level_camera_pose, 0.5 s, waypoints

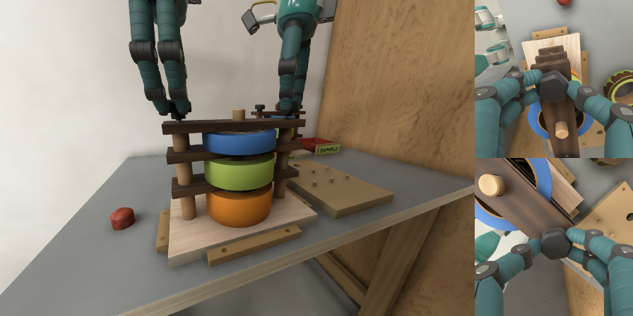R 82 -5 271, -1 100 1, 39 0 92, 24, tips 0 -21 145, 12 21 146, -12 21 146. L -78 -6 215, 3 100 2, -14 -2 99, 25, tips 0 21 145, 12 -20 146, -12 -21 146. Base. Head -25 18. Camera 1009, 0 32 95, 100 0 0
R520499318499600501539500592024t500500500i500500500m500500500 L480499304503600502486498599025t500500500i500500500m500500500 B500500500 E500500

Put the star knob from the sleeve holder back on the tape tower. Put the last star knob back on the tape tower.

R520499318499600501600501498009t500515495i500488496m500490497 L481499304502600502587497550010t500485495i500510496m500511497
